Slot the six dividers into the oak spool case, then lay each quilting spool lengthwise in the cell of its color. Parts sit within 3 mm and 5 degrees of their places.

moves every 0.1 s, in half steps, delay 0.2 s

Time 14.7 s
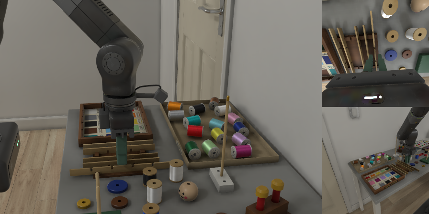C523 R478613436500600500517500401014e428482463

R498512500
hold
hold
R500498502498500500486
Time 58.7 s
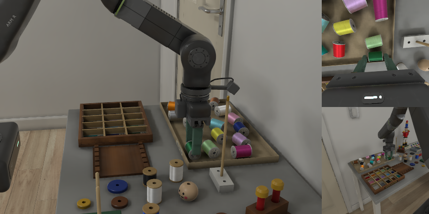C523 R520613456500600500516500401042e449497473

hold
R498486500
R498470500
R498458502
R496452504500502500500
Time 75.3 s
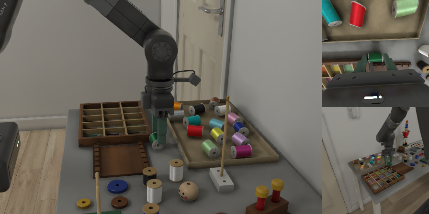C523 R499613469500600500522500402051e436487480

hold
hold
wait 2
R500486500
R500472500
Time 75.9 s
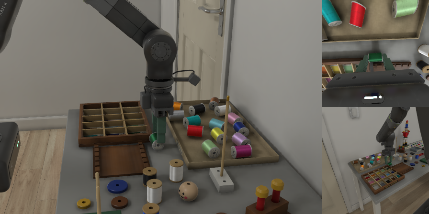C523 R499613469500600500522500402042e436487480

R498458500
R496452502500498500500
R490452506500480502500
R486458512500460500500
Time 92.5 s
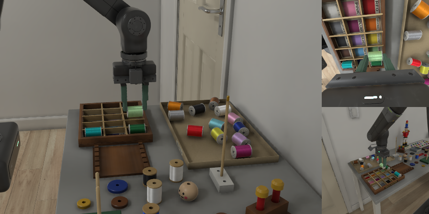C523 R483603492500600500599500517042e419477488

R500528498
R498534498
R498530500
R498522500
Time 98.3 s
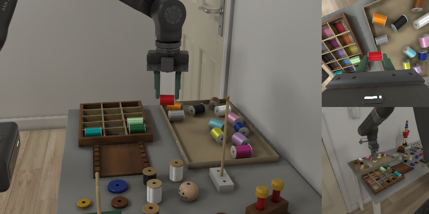C523 R501597504500600500600500498042e427483494

R424502568500484500500
R426506566502484500500
R430510560502484502500
R449516545500488502500
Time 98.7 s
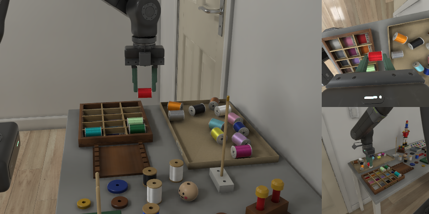C523 R483598521501600500599500512042e417479499

R467518527500494500500
R484516512
R494510502
R500504500
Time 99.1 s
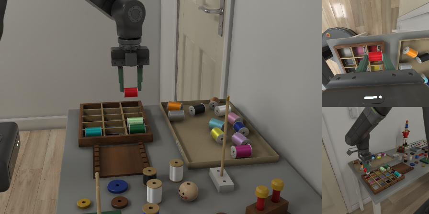C523 R477602526500600500599500517042e414479502

hold
hold
hold
R498514498500498500500
R498528498
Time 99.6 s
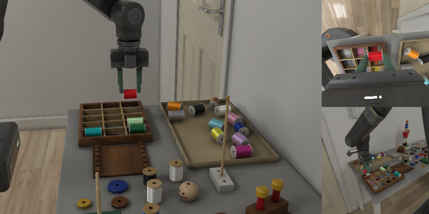C523 R477603526500600500599500516042e415479503

R498534498
R498532500
R498522500
R500514498502500500510
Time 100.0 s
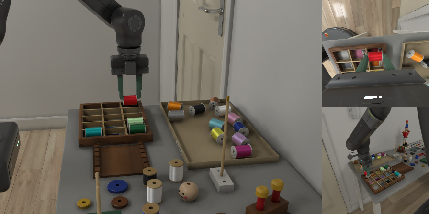C523 R477609526500600500598500517042e419481505

R500504498502500500503
hold
R498498500
hold
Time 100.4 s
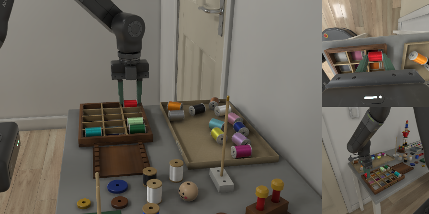C523 R477611526500600500598500517052e420482506

hold
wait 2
R498484498
R502470498
R524464497500498500500
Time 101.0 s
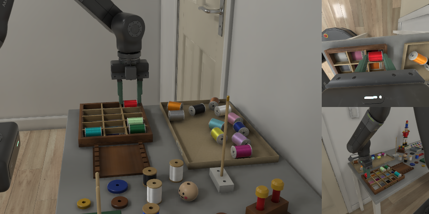C523 R477610526500600500598500517045e419482505

R552468494500494500506
R582476492500492500500
R600484491500490500500
R610490489500488500500
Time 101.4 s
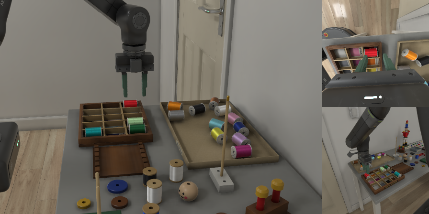C523 R485604525500600500598500520045e422483504

R612492489500488498500
R612494489500488498500
R610496489500488498500
R610502489500488500500
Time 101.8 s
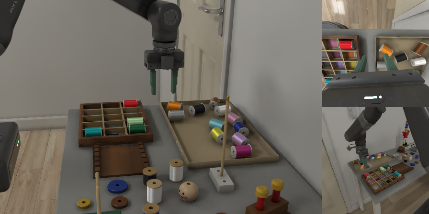C523 R509602523500600500596500528051e437492504

R610504489500488500500
R610508491500488498500
R602510491500488498500
R578516492500492498500
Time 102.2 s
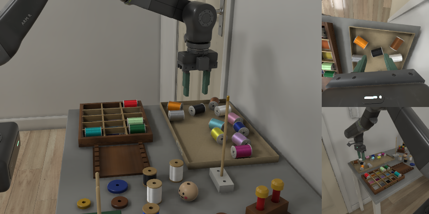C523 R533603521499600500593501537051e452507505

R550518495500496498500
R522514499500498498500
R506510498
hold
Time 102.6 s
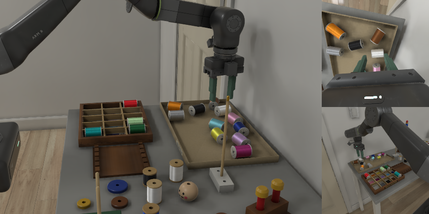C523 R548606520499600500591501542051e461519506

hold
hold
R500512500
R500526500
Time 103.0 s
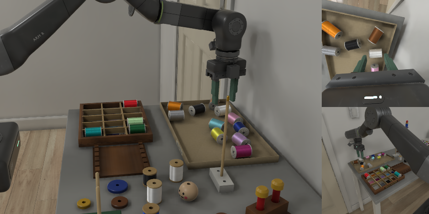C523 R548608520500600500591500542051e461520506

R500528500
R498516498
R498506498
hold
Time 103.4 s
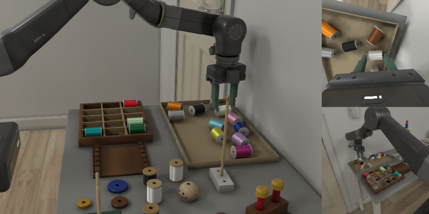C523 R548613520500600500591500542051e462522506

R498498500500502500488
hold
hold
hold
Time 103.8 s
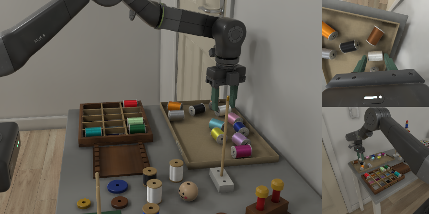C523 R548613520500600500591500541051e462522506

hold
hold
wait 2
R500486500
R500472500
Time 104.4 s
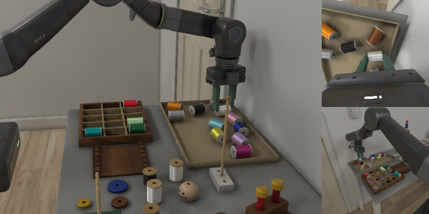C523 R548613520500600500591500541042e462522506

R498458498
R494452498
R474456499
R450466501500502500500
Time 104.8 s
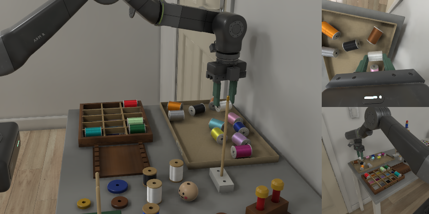C523 R548607520500600500591500541042e461519505

R424472500500506500500
R404478501500508500500
R394484501500508500500
R392488501500508500500
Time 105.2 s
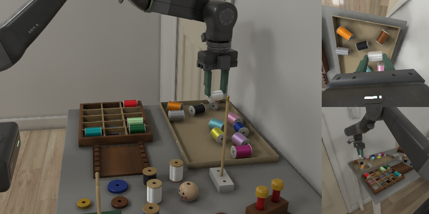C523 R536600520500600500592500539042e449504504

R394490501500508502500
R394492501500508502500
R394494499500508502500
R392496501500506500500
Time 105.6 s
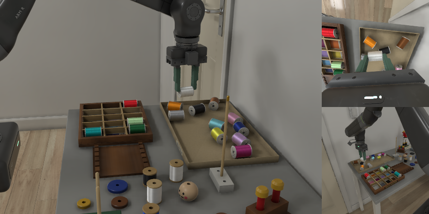C523 R514598520500600500594500533042e434489502

R392498501500506500500
R392498501500508500500
R394498499500508502500
R394500499500508502500
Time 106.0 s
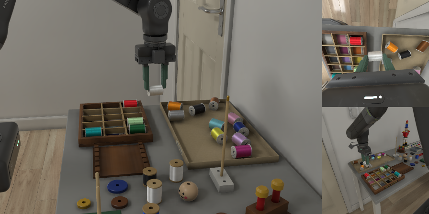C523 R490597521501600500596499528042e419480500

R394504501500508502500
R394504501500508500500
R396506501500508500500
R404510499500506500500
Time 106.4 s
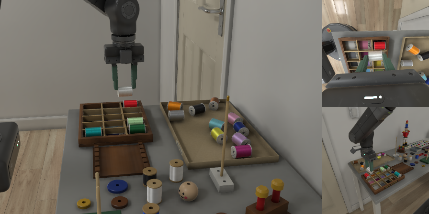C523 R468598521500600500598500522042e404473497

R428514498500504502500
R452516499502504502500
R478514501
R492510500
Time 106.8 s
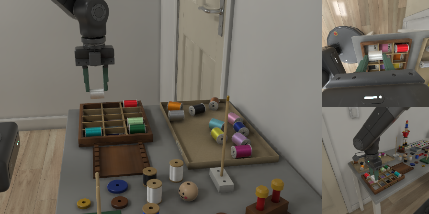C523 R450601521500600500598500518042e396471495

R500506500
R500502498
hold
hold
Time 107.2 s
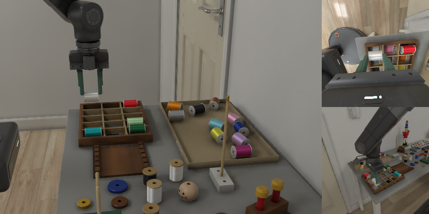C523 R448603521500600500599500517042e397471495

R498514502
R498528502
R500534502
R500530500
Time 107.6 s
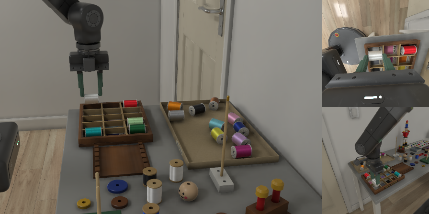C523 R448606521500600500599500517042e399472498

R500522498
R500514498500500500503
hold
hold
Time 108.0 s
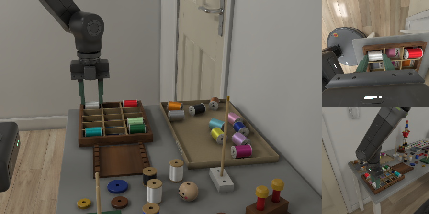C523 R448610521500600500599500517042e403474501

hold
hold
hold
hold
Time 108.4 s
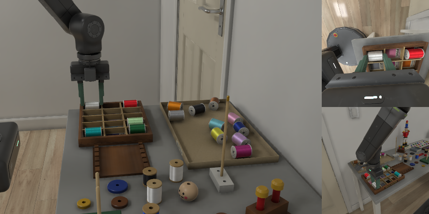C523 R448611521500600500599500517045e403474501

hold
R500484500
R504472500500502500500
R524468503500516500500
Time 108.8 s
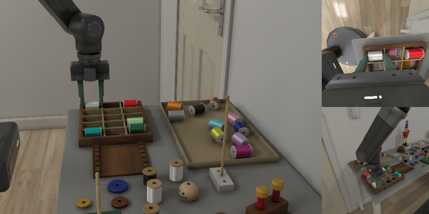C523 R448610521500600500599500517045e402474500

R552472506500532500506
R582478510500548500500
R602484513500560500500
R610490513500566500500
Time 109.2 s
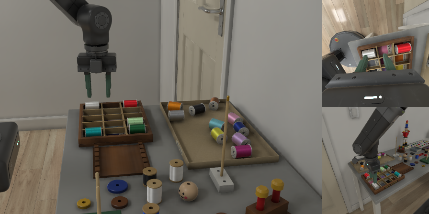C523 R458604523500600500600500495045e404474499

R612492513500566498500
R612494513500566498500
R610496513500566500500
R610498513500566500500
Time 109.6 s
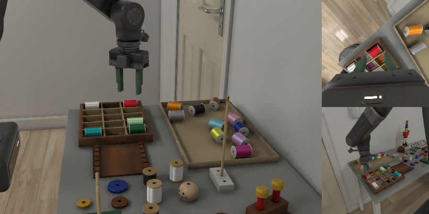C523 R483602526500600500586500448051e418481503

R612498513500566498500
R610498513500568498500
R610500513500568500500
R610502513500566500500
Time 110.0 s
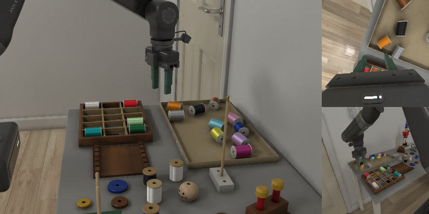C523 R507602529500600500550500414051e434491507

R610506513500566498500
R608508513500564498500
R602510513500560498500
R578514510500548498500
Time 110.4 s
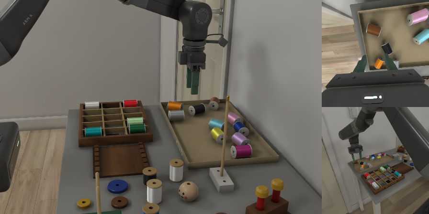C523 R531603532499600500503500400051e449507511

R550514505500532498500
R524512503502516498500
R508510500
R500504500
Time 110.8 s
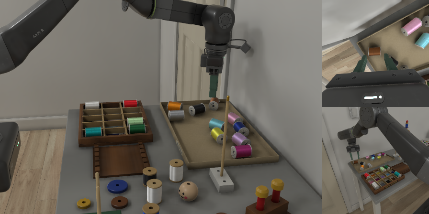C523 R543607534499600500477500403051e458519512

hold
hold
hold
R498512500
R500526500
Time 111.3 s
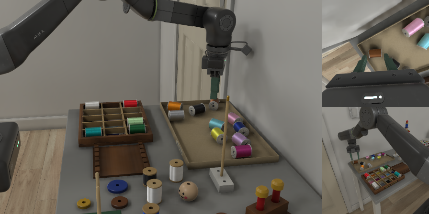C523 R543608534500600500477500403051e458519512

R500528500
R498516498
R498506498
hold
